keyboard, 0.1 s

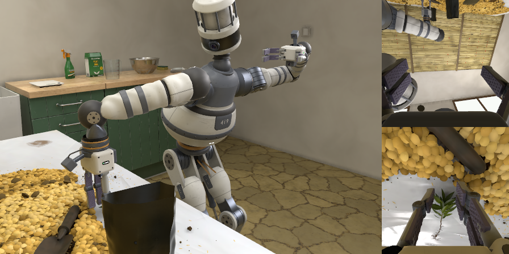R -236 415 759, -1 100 -1, -70 0 71, 39. L 318 91 1206, -60 7 -80, 80 6 -60, 120. Camera 451, 0 27 96, 100 1 0

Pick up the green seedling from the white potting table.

R> r9 x1
